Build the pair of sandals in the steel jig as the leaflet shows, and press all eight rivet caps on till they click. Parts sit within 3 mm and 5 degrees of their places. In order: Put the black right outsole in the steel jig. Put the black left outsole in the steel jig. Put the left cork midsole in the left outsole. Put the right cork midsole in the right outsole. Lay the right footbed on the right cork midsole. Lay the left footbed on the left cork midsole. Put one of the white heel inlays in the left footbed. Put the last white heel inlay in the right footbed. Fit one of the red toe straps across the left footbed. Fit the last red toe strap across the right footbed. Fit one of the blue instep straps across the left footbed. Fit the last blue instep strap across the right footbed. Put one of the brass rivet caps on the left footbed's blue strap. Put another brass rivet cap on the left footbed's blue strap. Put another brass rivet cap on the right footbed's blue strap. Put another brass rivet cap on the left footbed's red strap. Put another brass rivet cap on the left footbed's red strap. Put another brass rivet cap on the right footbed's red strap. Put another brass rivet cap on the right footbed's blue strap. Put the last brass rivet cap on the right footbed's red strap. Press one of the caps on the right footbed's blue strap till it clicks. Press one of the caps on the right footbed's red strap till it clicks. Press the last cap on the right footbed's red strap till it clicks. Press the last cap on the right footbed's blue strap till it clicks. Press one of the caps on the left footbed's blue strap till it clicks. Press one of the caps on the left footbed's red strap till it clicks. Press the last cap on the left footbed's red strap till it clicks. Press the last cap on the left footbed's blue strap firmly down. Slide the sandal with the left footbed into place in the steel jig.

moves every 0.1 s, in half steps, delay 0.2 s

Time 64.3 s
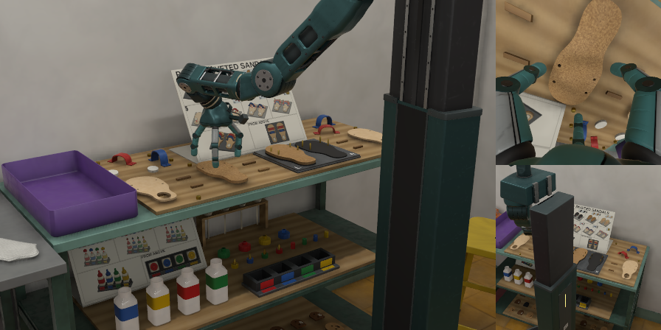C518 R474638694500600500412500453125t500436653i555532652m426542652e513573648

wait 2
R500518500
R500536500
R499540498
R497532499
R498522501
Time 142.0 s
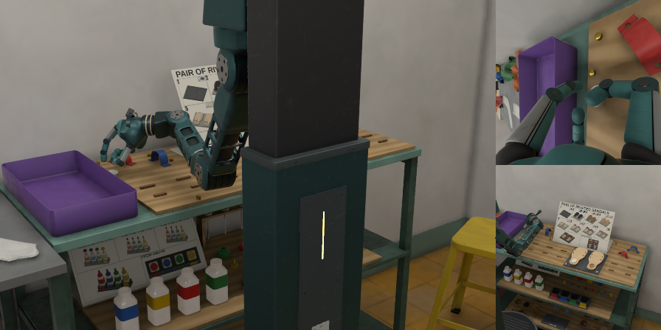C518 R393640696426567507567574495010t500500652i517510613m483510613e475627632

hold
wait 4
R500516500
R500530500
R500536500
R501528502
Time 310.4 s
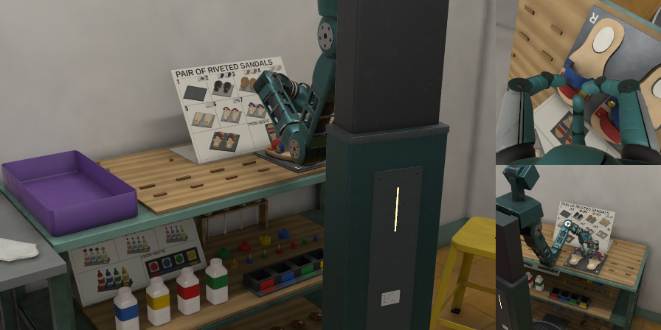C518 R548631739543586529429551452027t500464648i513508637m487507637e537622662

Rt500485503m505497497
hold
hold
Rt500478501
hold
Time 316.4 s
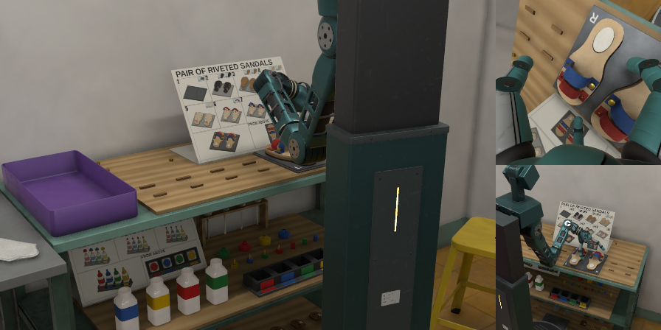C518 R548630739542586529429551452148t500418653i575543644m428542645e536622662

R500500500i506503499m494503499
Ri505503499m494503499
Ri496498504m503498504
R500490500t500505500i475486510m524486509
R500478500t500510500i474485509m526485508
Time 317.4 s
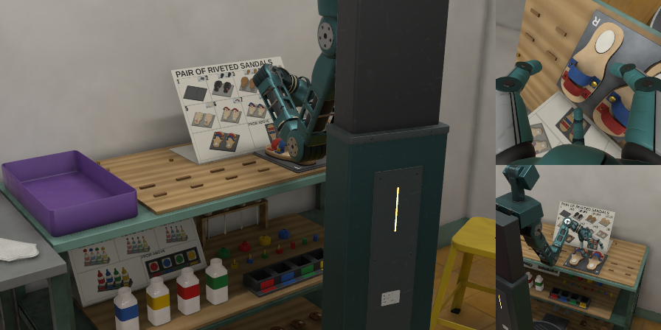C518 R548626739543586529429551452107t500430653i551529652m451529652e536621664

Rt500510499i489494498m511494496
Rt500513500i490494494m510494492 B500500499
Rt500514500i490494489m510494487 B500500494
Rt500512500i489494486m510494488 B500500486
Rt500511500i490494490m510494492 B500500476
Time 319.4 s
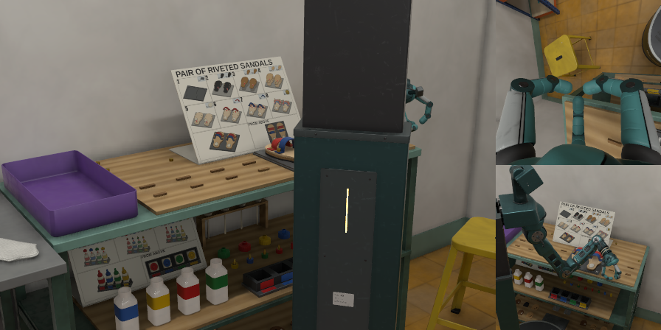C518 R631626718551586496414551506021t500481637i516509636m484509636e575621667

B500500415
B500500418
B500500421
B500500425
B500500429
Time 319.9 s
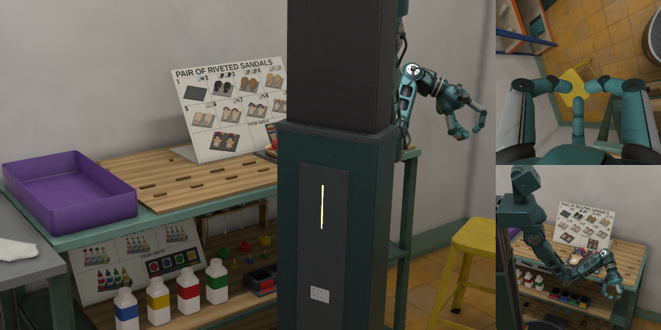C518 R660626692548586481420551532022t500481637i517510637m483510636e591621660

B500500435
B500500441
B500500448
B500500455
B500500462
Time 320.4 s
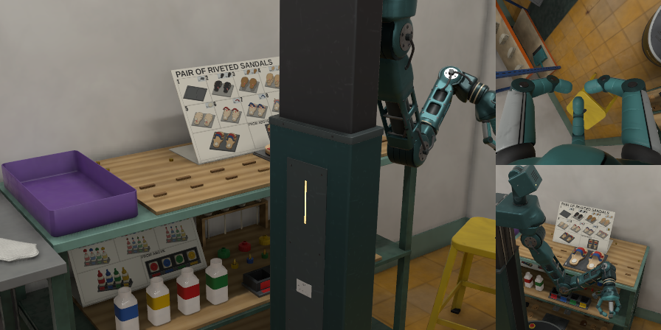C518 R676626667542586471430551549022t500481637i517510637m483510636e601621651

R499500503 B500500470
B500500478
B500500486
R499500503 B499500494
B493500499
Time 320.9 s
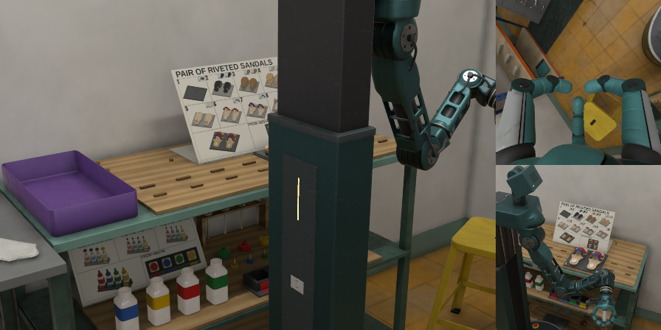C518 R681626655539586466435551556022t500481637i517510637m483510636e605621647

B482500501
B468500501
B455500501
R493494494 B445500500
B439500500
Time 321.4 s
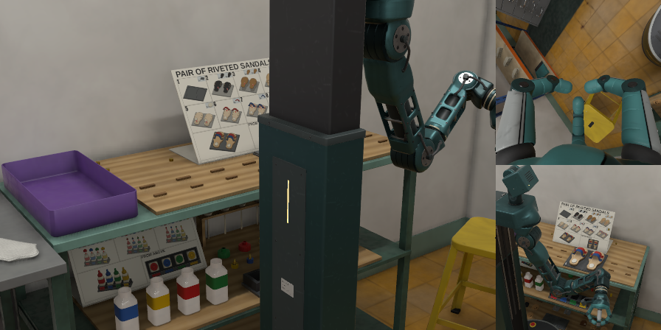C518 R669627647539586466435551556022t500481637i517510637m483510636e596621640

B435500500
B434500500
B436500500
B443500500
B452500500
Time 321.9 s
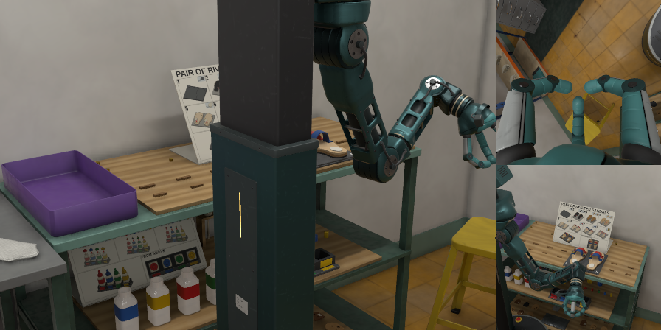C518 R644626629539586466435551556022t500481637i517510637m483510636e568621622

B462500500
B475500500
B488500500
B498500504
B501500512
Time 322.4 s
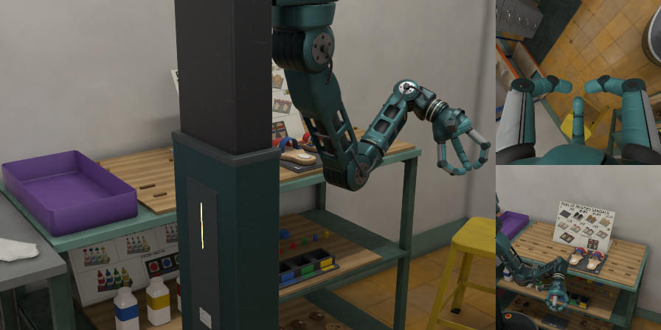C518 R629626619539586467435551556022t500481637i517510637m483510636e554621612

B501500523
R498500501 B500500533
B500500542
B500500550
R501500502 B500500557
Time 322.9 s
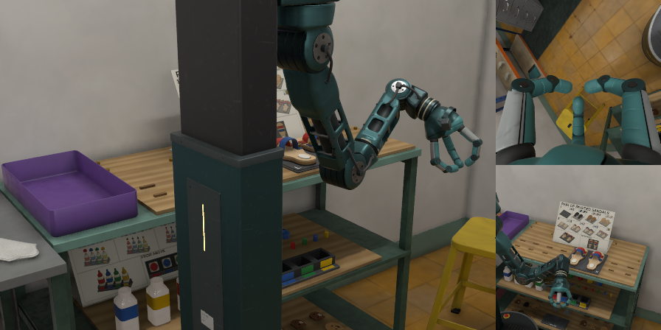C518 R625626630542586470430551550022t500481637i517510637m483510636e551621616

B500500565
R499500503 B500500571
B500500576
B500500579
B500500583
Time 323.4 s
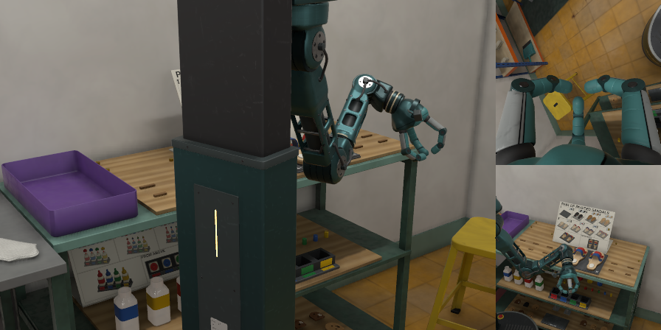C518 R606626660548586482420551530022t500481637i517510637m483510636e540621625

R500500500 B500500585
B500500585
B500500585
B500500583
B500500580
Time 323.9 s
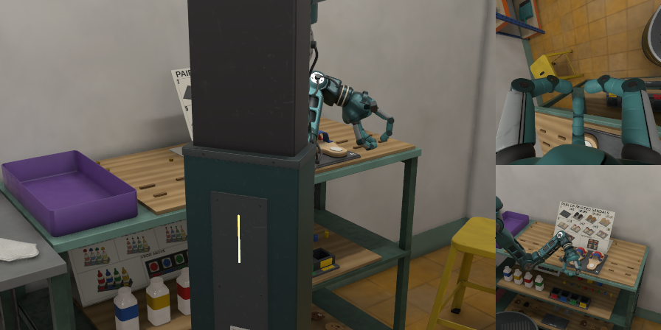C518 R579626683551586496414551507022t500481637i517510637m483510636e523621632

B500500575
B500500570
B500500564
B500500558
R502500499 B500500550
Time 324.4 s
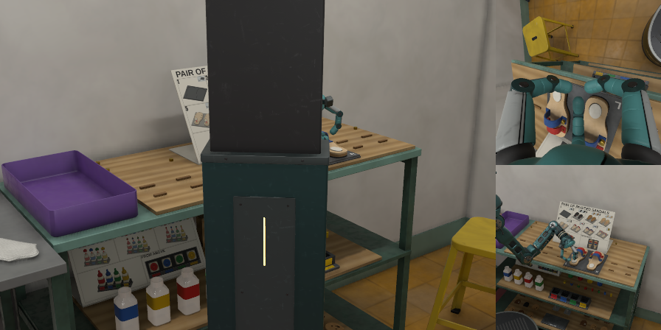C518 R548626698551586509416551484022t500481637i517510637m483510636e507621634

B500500541
B500500532
R502500499 B500500522
B500500513
R502500499
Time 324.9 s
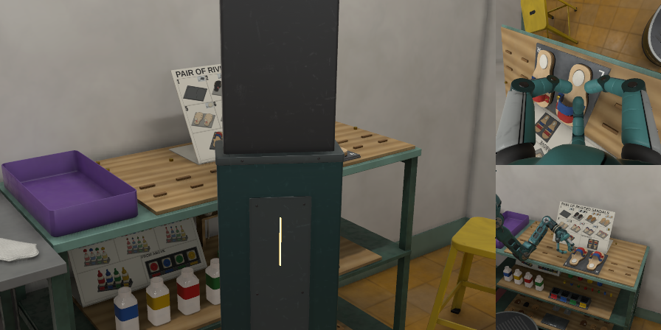C518 R531626703549586516419551472022t500481637i517510637m483510636e499621633

hold
hold
hold
R480504498500494500500
R456510494499486503500
R431516490497478503500
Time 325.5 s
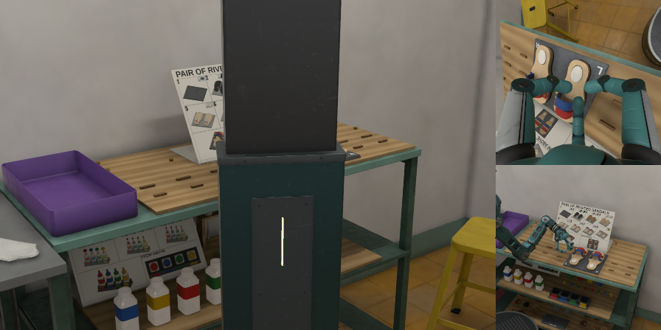C518 R530626703548586517419551471022t500481637i517510637m483510636e499621632

R414520486497474503500
R405522485499470503500
R403524484500468504500
R399524485500468504500
R399524485499468503500
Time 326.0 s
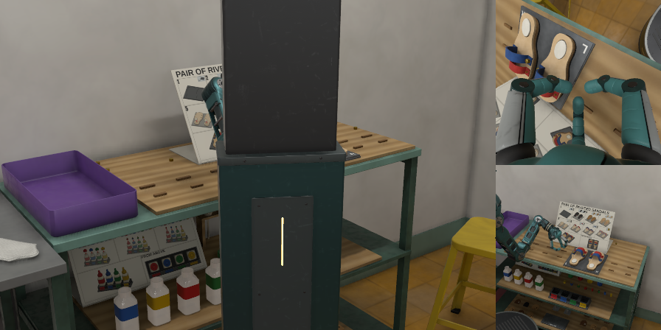C518 R509631700542587526426549454022t500481637i517510637m483510636e494624624

R401524485500468500500
R401526485500468500500
R400524489501470502500
R402522497503472501500
R400520509502472499500
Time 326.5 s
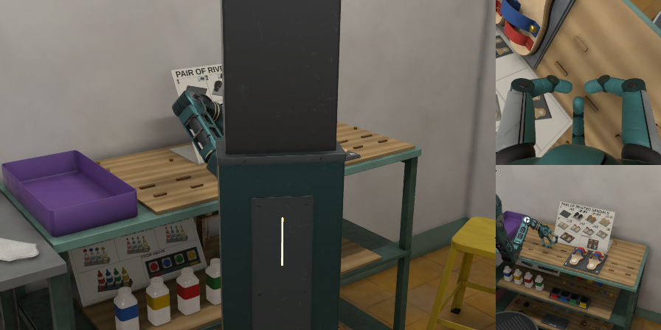C518 R480638696531587537444549433022t500481637i517510637m483510636e489626617

R401518521502474499500
R404516535502478499500
R411512545502484499500
R418508558503488501500
R424506568503492501500
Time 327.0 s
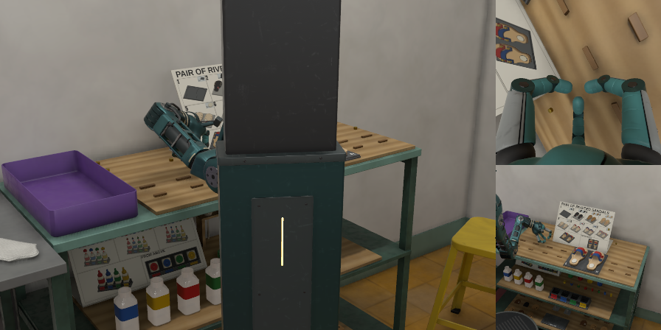C518 R457642702525586544459551424022t500481637i517510637m483510636e479622621

R435502572501494502500
R447500571
R463498556
R476498540
R489498520
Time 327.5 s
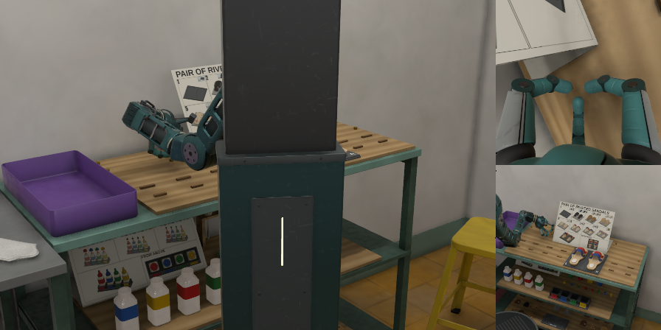C518 R439644720523586546463551423022t500481637i517510637m483510636e467609634

hold
hold
hold
hold
hold
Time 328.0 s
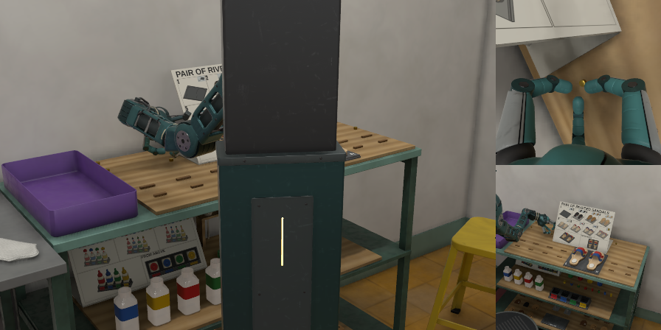C518 R437643722522586546463551423022t500481637i517510637m483510636e465607636

R503514507
R506526515
R507528517
R507524512
R506516508
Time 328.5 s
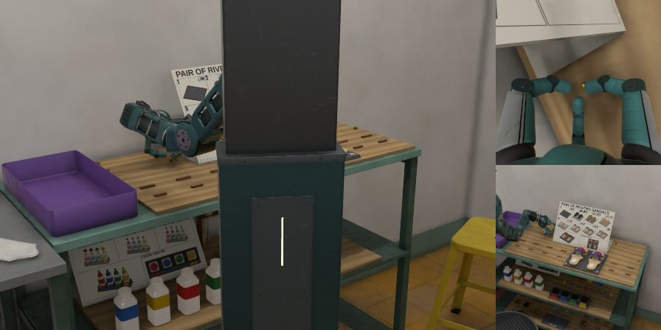C518 R438647725522586546463551423022t500481637i517510637m483510636e465606637

R502510506
hold
hold
R501502502
hold
Rt500503500i497499500m502499500
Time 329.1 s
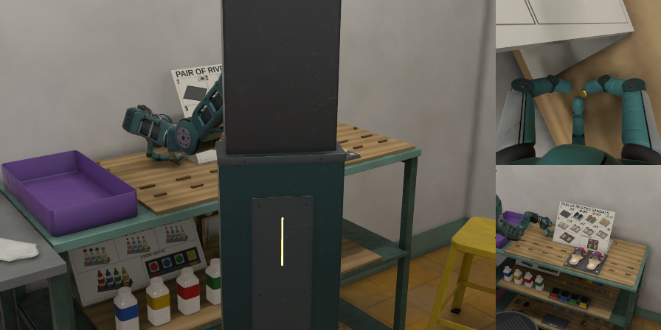C518 R439650726522586546463551423022t500481637i517510637m483510636e465606638

Rt500506500i496497500m504498500
Rm504498500
Rt500501499i498499499m501499499
Rt500502498i495497497m505497497
Rt500505496i492495494m508495494
Rt500507496i490494493m510494493
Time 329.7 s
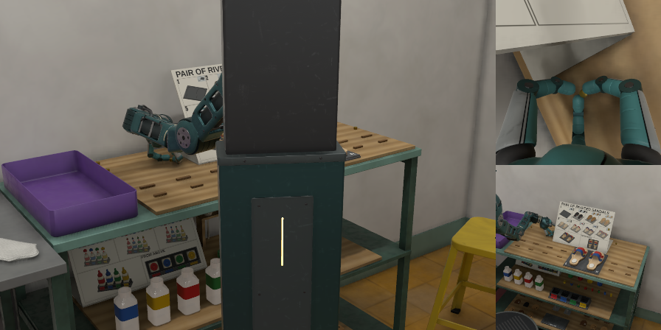C518 R439650726522586546463551423013t500487635i513508636m487507636e465606638

hold
Rt500502499
Rt500494505i498499501m501499501
Rt500494505
Ri497499500
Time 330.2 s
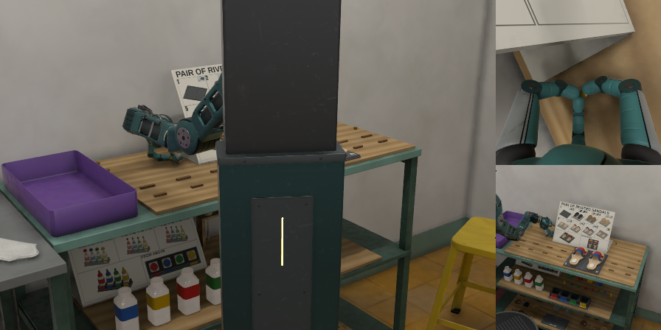C518 R439650726522586546463551423010t500491633i513508636m487507636e465606638

hold
Rt500501499
Rt500503498i495497497m504498497
Rt500505496i492495494m508496494
Rt500507495i488493491m511493491
Rt500505497
hold
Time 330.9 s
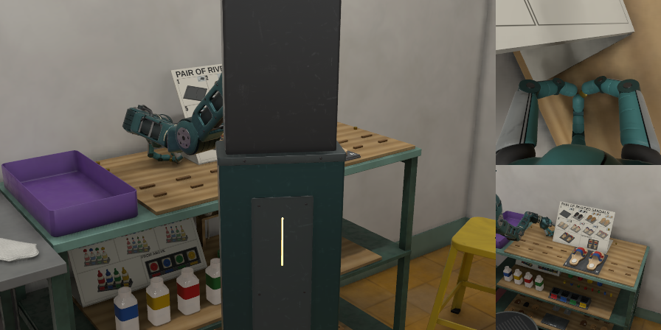C518 R439650726522586546463551423009t500491634i513507637m487507637e465606638

Ri489494491m511494492
Rt500504503i497498499m503498500
Ri498499500m502499500
Rt500499505
R500502500t500491507i498499499
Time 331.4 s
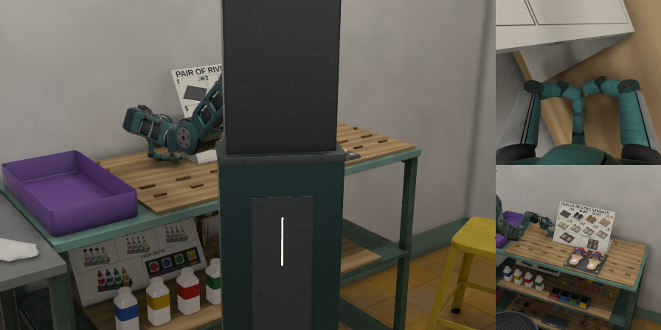C518 R439650726522586546463551423005t500497633i513508637m487507637e465606638

Rt500488509
Rt500488508
Rt500487507
Rt500486507
Rt500486506
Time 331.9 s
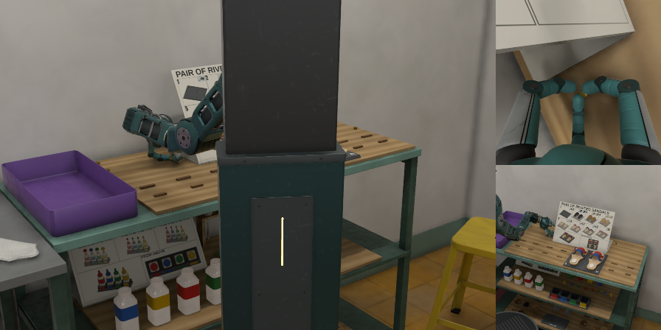C518 R439650726522586546463551423014t500484645i513508638m487507638e465606638

Rt500485505
Rt500485504
hold
hold
R494482496t500474500
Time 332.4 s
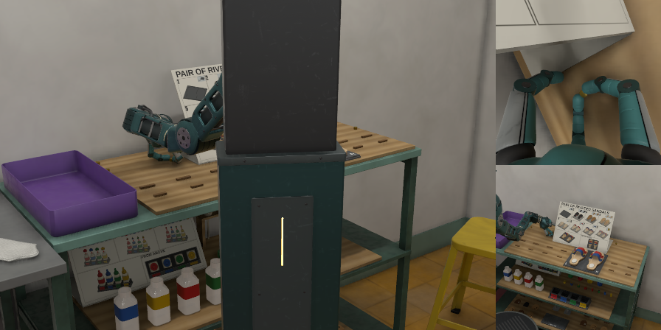C518 R439650726522586546463551423030t500460654i513508638m487507638e465606638

R486464486
R477466460t500478497
R478484431t500488497
R502496410t500494498
R533498406
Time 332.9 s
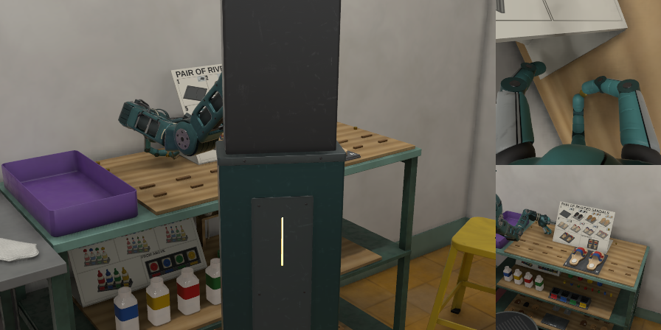C518 R435644720522586546463551423049t500431653i513508638m487507638e465608633

R557500407499502498500
R571500415
R582498432499506498500
R596494454498512501500
R602490486498518501500
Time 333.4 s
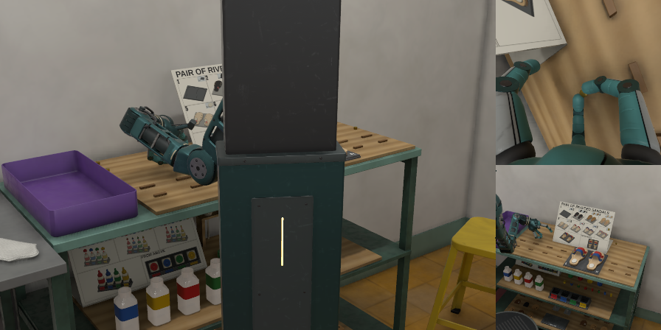C518 R449644696522586546462552423052t500427652i513508638m487507638e479623617

R606488515498522501500
R600488539497524499500
R596486554497524499500
R590484562497524499500
R589484563499524498500
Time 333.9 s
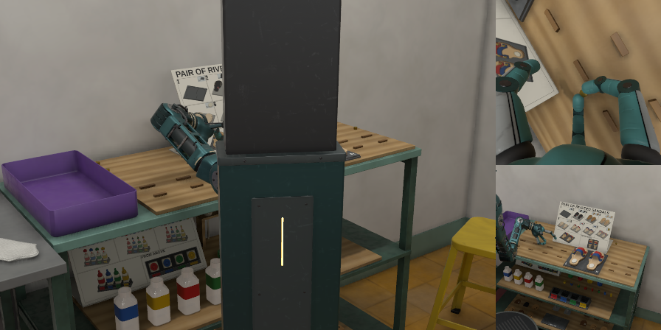C518 R473641698529587541449550430052t500427652i513508638m487507638e488625618

R587484564502524499500
R588486566502524499500
R589486565501524497500
R587484564501524497500
R583484561503522497500
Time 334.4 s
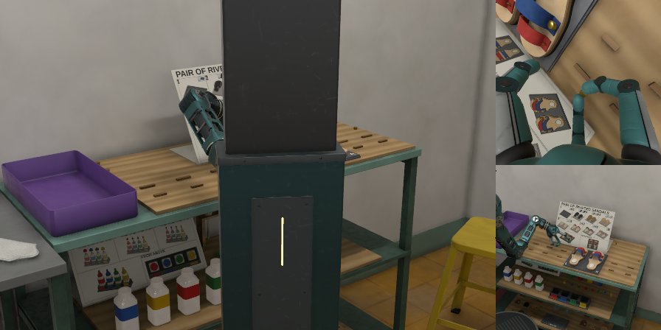C518 R496637715537587533435549442052t500427652i513508638m487507638e490620632

R577486557504520498500
R559490545502516499500
R541492531502512499500
R519496514
hold
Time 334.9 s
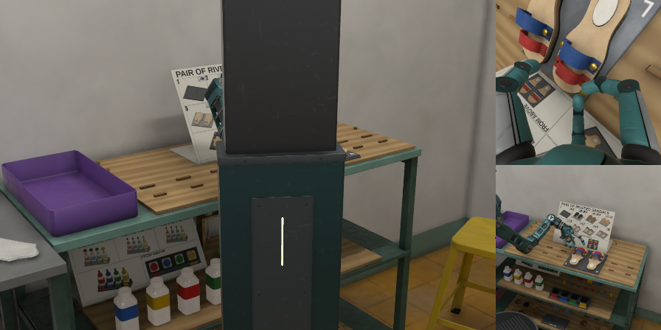C518 R516634728543586526426551455052t500427652i513508638m487507638e494613645

R500498500
hold
hold
hold
hold
hold
